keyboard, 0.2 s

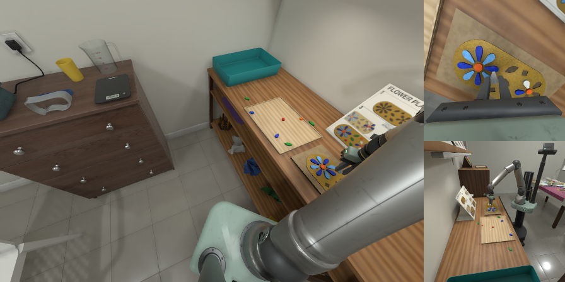R 552 565 237, 0 100 1, 84 0 -55, 18. Base. Camera 640, 0 82 57, 100 0 0

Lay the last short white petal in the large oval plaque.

> d7 f4 s50 e6 x4
